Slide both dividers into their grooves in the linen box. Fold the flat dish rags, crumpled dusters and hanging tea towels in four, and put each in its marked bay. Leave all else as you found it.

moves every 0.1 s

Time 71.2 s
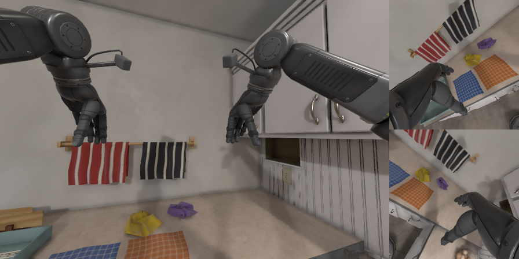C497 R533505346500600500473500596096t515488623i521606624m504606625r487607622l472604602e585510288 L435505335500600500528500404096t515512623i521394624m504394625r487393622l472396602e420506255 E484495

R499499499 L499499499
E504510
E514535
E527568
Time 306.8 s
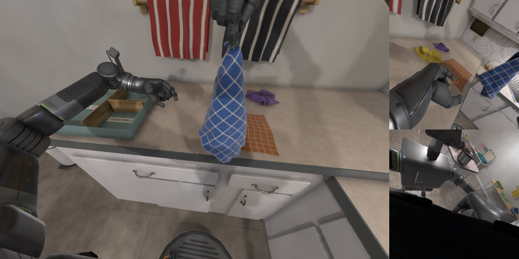C544 R519515317500600500426500432000t508548620i517551623m507545563r490543556l478542551e575508287 L477567353564542436429500429028t515483624i515423625m506456575r490460566l479461560e392563300 E508542

hold
R501499498501500500500
R501499498
hold
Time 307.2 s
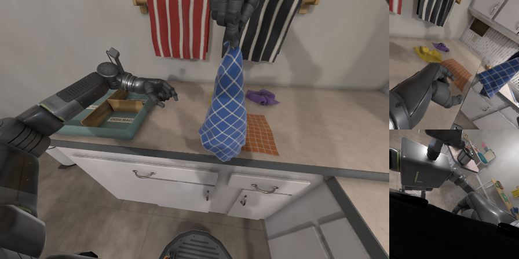C544 R518515317500600500426500432000t508548620i517551623m507545563r490543556l478542551e575508287 L477567353564542436429500429028t515483624i515423625m506456575r490460566l479461560e392563300 E508542

hold
hold
hold
hold
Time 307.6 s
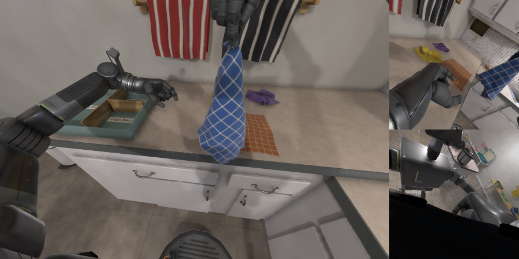C544 R518515317500600500426500432000t508548620i517551623m507545563r490543556l478542551e575508287 L477567353564542436429500429028t515483624i515423625m506456575r490460566l479461560e392563300 E508542

hold
hold
hold
hold
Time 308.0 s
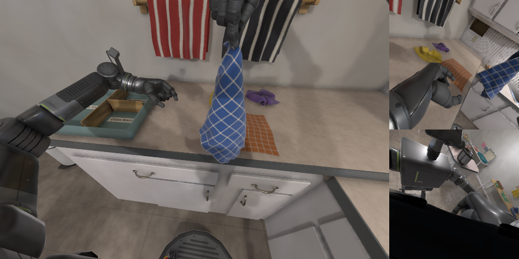C544 R518515317500600500426500432000t508548620i517551623m507545563r490543556l478542551e575508287 L477567353564542436429500429028t515483624i515423625m506456575r490460566l479461560e392563300 E508542

hold
hold
hold
hold
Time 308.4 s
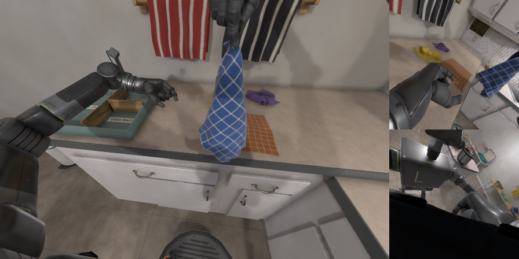C544 R518515317500600500426500432000t508548620i517551623m507545563r490543556l478542551e575508287 L477567353564542436429500429028t515483624i515423625m506456575r490460566l479461560e392563300 E508542

hold
hold
hold
hold
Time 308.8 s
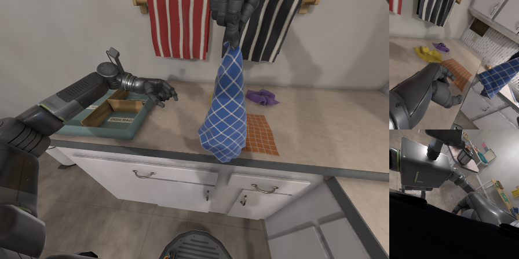C544 R518515317500600500426500432000t508548620i517551623m507545563r490543556l478542551e575508287 L477567353564542436429500429028t515483624i515423625m506456575r490460566l479461560e392563300 E508542

hold
hold
hold
hold
L507497498501503501500
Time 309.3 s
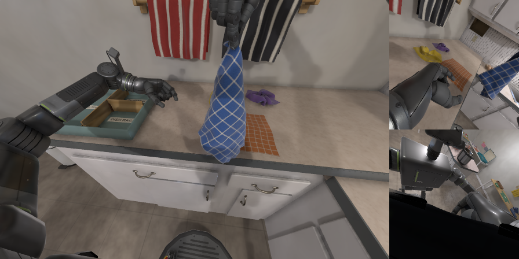C544 R518515317500600500426500432000t508548620i517551623m507545563r490543556l478542551e575508287 L477567353564542436429500429028t515483624i515423625m506456575r490460566l479461560e392563300 E508542

L513496498502506501500
L523495497502511502500
L530495496503514503500
L534494495503515503500e538501526
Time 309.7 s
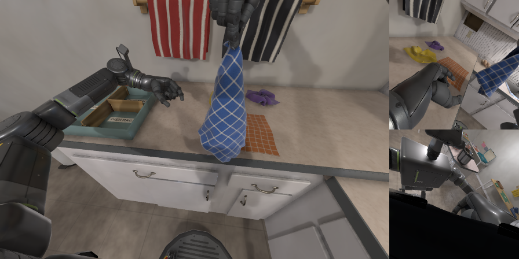C544 R518515317500600500426500432000t508548620i517551623m507545563r490543556l478542551e575508287 L483566352557544431423500437028t515483624i515423625m506456575r490460566l479461560e400562307 E508542

L534494495503515502500e540499525
L534496495503515502500
L533495494504515502500i500501500
L534496492503515501500
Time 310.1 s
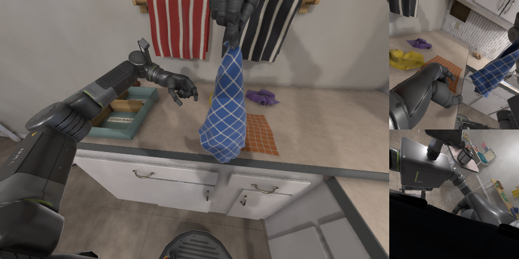C544 R518515317500600500426500432000t508548620i517551623m507545563r490543556l478542551e574508287 L496564350538549422410499456028t515483624i515424625m506456575r490460566l479461560e415561315 E508542

L533496490503515501500t500499500
L533497486503514501500i500501500
L531497482503514501500
L525498483502511500500t501495499i501505499m500500499l500500499
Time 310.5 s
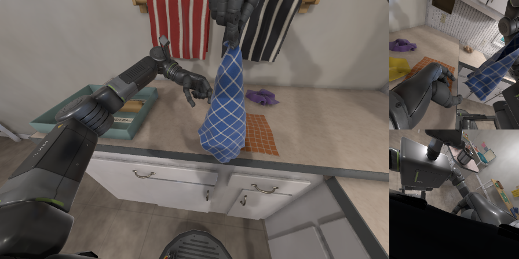C544 R518515317500600500426500432000t508548620i517551623m507545563r490543556l478542551e574508287 L508564345522552418403500474027t515482624i515425625m506456575r490460566l479461560e429559320 E508542

L518498487501508500500t500499500i500501500l501500500
L509499492l501500500
Ll500500501
L500499498500500500500
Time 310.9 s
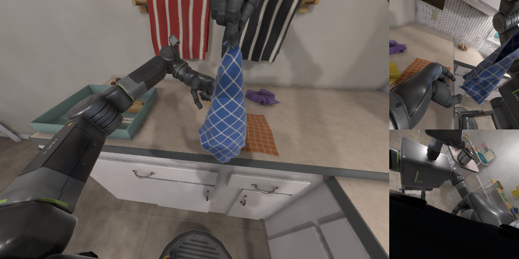C544 R518515317500600500426500432000t508548620i517551623m507545563r490543556l478542551e574508287 L512564342516553417402500481025t515481624i515426625m506456574r490460566l479461560e434559321 E508542

L500499499
hold
hold
hold
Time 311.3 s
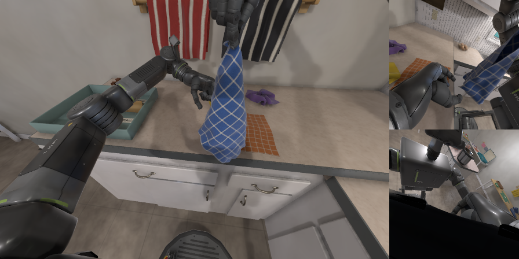C544 R518515317500600500426500432000t508548620i517551623m507545563r490543556l478542551e574508287 L512564342516553417402500481025t515481624i515426625m506456574r490460566l478461560e434559321 E508542

hold
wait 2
Lt500499500i500501500
L501500496
L502501494t500498500i500502500
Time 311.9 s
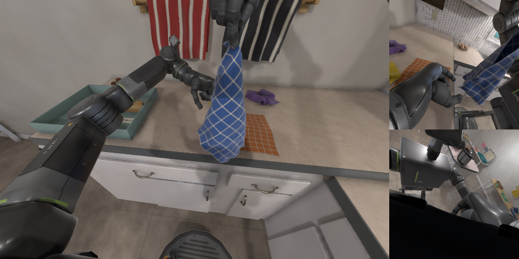C544 R518515317500600500426500432000t508548620i517551623m507545563r490543556l478542551e574508287 L512564342516553417402500481024t515481624i515426625m506456574r490460566l478461560e434559321 E508542

L503502490t500495499i500505499l500500499e494500499
L504502487t500498500i500502500
L503502486t500495499i500505499
L503503487t501488498i501511498m500500498r500499498l501500498
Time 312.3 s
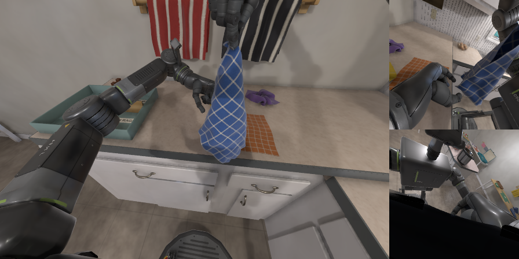C544 R518515317500600500426500432000t508548620i517551623m507545563r490543556l478542551e574508287 L513565338516553417402500481019t515477624i515429625m506457574r490460566l478461559e431560320 E508542

L502502489t500498500i500502500m500500501r500500501l501500500
L502502489t501492499i501508499m500500499r500500499l501500499
L502502490t499504501i499497501m500500502r500500501l500500501
L501501490t500497500i500503500m499500500
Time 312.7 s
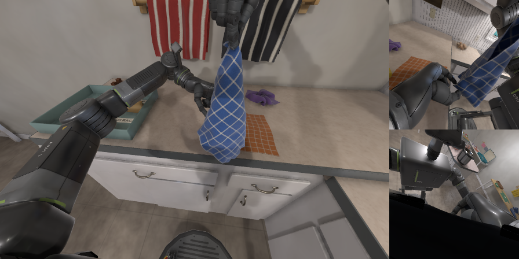C544 R518515317500600500426500432000t508548620i517551623m507545563r490543556l478542551e574508287 L514566334516553417402500481008t516470623i516437624m506457573r490460565l479461559e428562319 E508542

L501500492t501488497i501511497m500500498r500500498l500500498
L500500495t500499500i500501500m500499500r500500501l500500501
Lt501492498i501507498m500500499r500500499l500500499
Lt499508502i499492502m500500502r500500502l500500502
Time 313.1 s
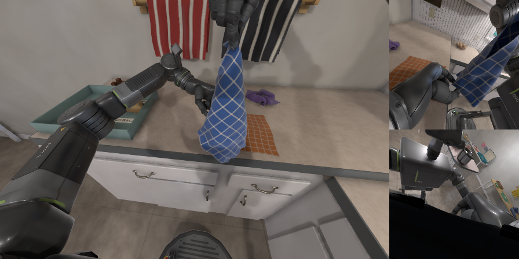C544 R518515317500600500426500432000t508548620i517551623m507545563r490543556l478542551e574508287 L514567333516553417402500481002t516466623i516441624m506456573r490460565l479461559e427562319 E508542

hold
Lr500500501
Li499497501
hold
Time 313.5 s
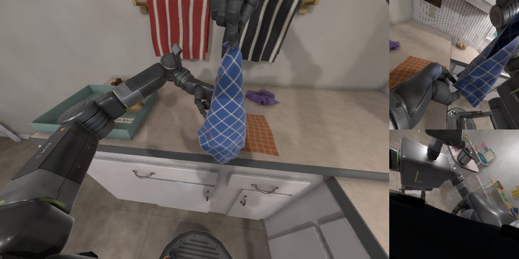C544 R518515317500600500426500432000t508548620i517551623m507545563r490543556l478542551e574508287 L514567333516553417402500481010t515471624i516435625m506456574r490460566l478461560e427562319 E508542

Lt500495500i500503500
Li500505500
Li500505500
Lt500497500i500505500
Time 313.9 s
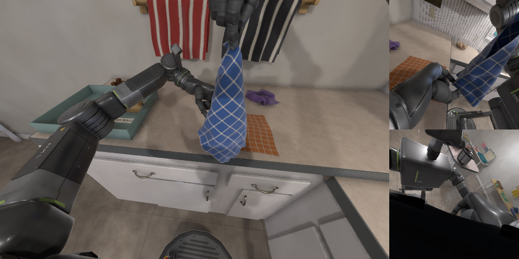C544 R518515317500600500426500432000t508548620i517551623m507545563r490543556l478542551e574508287 L514567333516553417402500481004t515467624i515439625m506457574r490460566l478461560e427562319 E508542

Lt500497500i501505500
Li501505500
Lt500497500i501505500
Lt500497500i501505500
